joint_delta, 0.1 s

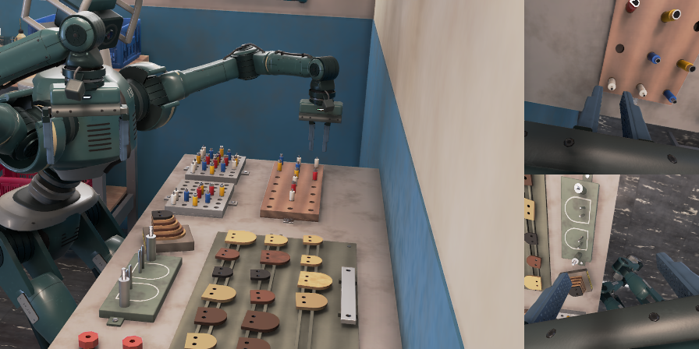R joints 151 60 -122 86 -63 114 -112, 397 -398 247, 0 0 -100, -71 -71 0, 110. L joints 117 61 -109 86 102 -96 -44, 481 393 78, -1 0 -100, -92 -38 1, 24. Torso joints 257. Base. Camera 1211 -1290 640, -44 83 -33, 88 48 4

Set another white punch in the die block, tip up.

R500499500500500500500500 L487506498510493514504500 B500500500
